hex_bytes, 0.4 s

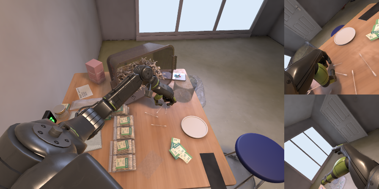R 447 226 184, -26 8 96, 96 -13 27, 96, tips 15 -12 123, 21 106 124, 4 106 125, -13 107 122, -28 104 102. L 112 578 501, 2 100 0, -100 2 -2, 10, tips 17 -29 107, 18 -65 108, 6 -43 74, -10 -40 66, -21 -40 59. Camera 603, 0 71 71, 100 0 0

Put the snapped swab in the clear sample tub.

8008008008008008000008008008008008008008008008008008008008008008008337DA8647FE8037B4E56800800800800800800800800800800800800800800800
